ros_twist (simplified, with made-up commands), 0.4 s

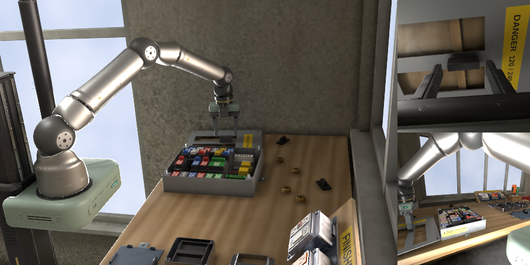R 412 557 55, 0 0 -100, 99 12 0, 64. Camera 779 -1079 703, -26 90 -36, 97 25 -7

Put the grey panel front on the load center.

twist: {linear: {x: -0.001, y: 0.000, z: -0.051}, angular: {x: 0.01, y: 0.01, z: 0.00}}
gripper: {position: 0.064}
